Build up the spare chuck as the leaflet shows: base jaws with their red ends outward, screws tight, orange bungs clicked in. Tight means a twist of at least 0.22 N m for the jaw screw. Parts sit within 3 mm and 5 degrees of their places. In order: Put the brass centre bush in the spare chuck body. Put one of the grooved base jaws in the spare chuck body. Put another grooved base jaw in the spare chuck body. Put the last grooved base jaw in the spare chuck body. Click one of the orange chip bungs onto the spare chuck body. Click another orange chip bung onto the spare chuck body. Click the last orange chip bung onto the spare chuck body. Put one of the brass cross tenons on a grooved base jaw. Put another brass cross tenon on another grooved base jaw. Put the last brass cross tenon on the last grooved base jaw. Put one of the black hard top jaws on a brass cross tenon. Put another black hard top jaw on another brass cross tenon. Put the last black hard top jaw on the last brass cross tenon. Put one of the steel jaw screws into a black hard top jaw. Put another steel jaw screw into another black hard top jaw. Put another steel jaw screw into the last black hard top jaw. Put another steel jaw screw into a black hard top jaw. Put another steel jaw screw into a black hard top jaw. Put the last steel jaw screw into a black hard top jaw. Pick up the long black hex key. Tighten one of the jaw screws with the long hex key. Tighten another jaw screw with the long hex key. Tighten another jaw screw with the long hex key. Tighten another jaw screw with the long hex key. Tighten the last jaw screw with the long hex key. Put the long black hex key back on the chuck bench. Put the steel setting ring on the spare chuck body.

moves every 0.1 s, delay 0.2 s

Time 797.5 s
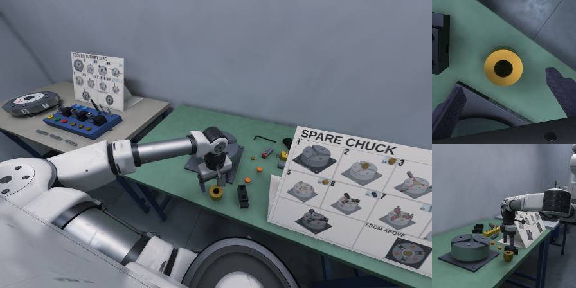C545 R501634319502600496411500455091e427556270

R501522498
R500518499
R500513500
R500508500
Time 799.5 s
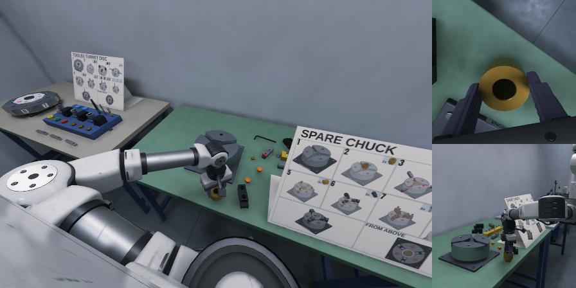C545 R502646318501600496411500455054e427562274

hold
hold
R500500500
hold
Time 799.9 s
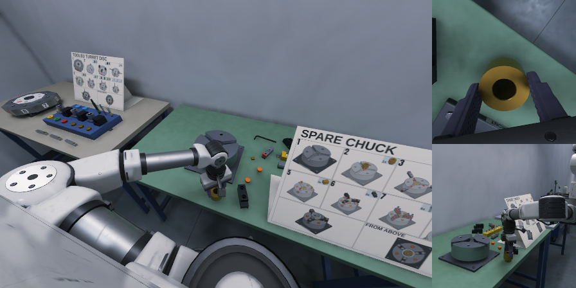C545 R502646318502600496411500455054e427562274

hold
R500496500
R500491500
R500478500
R500466501
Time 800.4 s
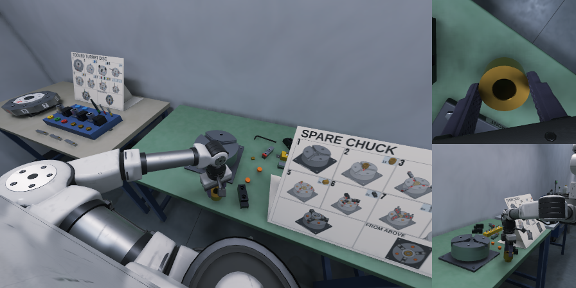C545 R502645318501600496411499455054e427562274

R500454506
R499451515
R499454531500501500500
R499461546
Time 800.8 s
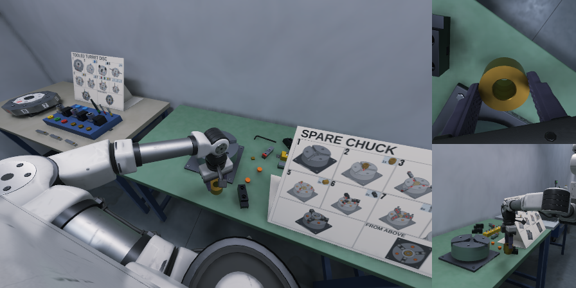C545 R502631320501600496411499455054e427556271

R499469558
R499476564500501500500e519502537
R499485567e522507541
R500493568501501500500e525509541
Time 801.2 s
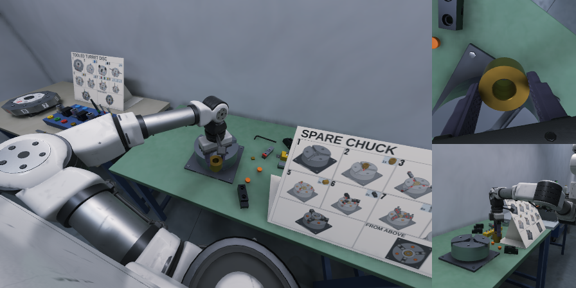C545 R501616339501600496410499456054e433550278

R501500565501501500500e527509539
R502504558
R501511541
R500517523
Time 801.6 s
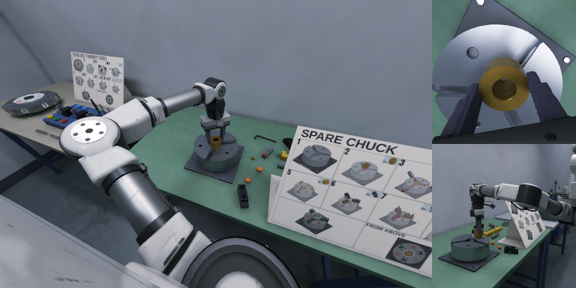C545 R501614366502600495410499457054e442554295

R500516509
R500512503
R500505500
hold
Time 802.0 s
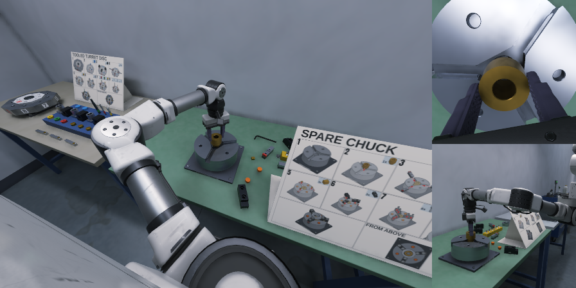C545 R501621375501600496410499457054e448558303

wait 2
R500499500
R500501499
R501503499
R500504499
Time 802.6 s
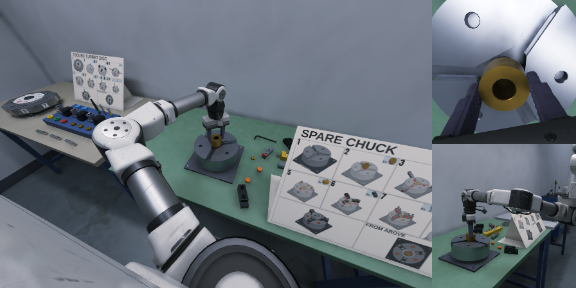C545 R501622375501600496410499457054e448559303

R500504500
R500502500
hold
hold
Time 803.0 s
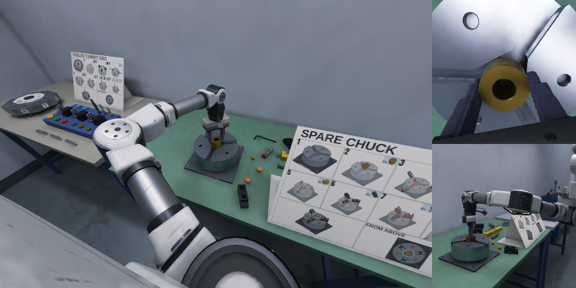C545 R501625375501600496410499457054e447560303

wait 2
R500504500
R500509500
R500511499
R500507499
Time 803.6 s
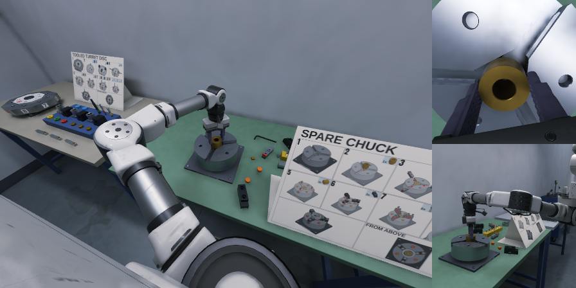C545 R502626375501600496410499457054e448561303

hold
hold
R500499500500501500500
R500498500
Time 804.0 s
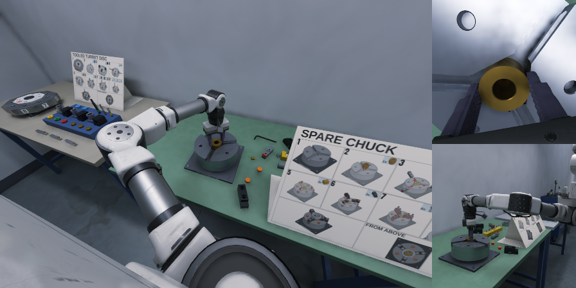C545 R502629375502600496410500457054e447562304

R500498500500500500500
hold
hold
R500500500500500500515
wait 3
